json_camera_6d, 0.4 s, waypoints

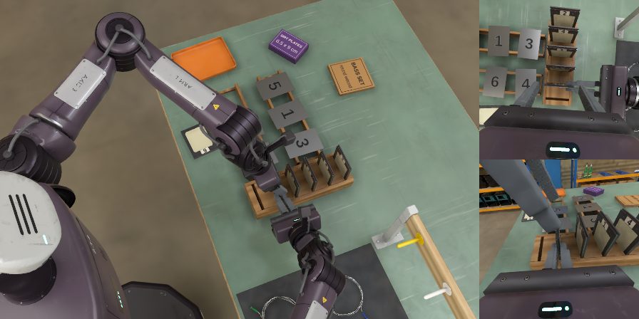R 103 97 1286, -32 -59 74, 93 -32 15, 5. L 85 38 1233, 37 27 89, 35 85 -40, 80. Camera 1270, 0 -43 -90
{"right": {"position": [0.103, 0.097, 1.286], "rotation": [-0.149, -0.745, -0.650, 0.935, -0.321, 0.153], "gripper": 0.005}, "left": {"position": [0.085, 0.038, 1.233], "rotation": [0.861, -0.460, -0.216, 0.352, 0.847, -0.399], "gripper": 0.080}}

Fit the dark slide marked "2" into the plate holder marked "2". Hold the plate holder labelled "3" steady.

{"right": {"position": [0.103, 0.097, 1.286], "rotation": [-0.150, -0.745, -0.650, 0.935, -0.321, 0.153], "gripper": 0.000}, "left": {"position": [0.085, 0.048, 1.255], "rotation": [0.859, -0.469, -0.208, 0.360, 0.840, -0.406], "gripper": 0.077}}
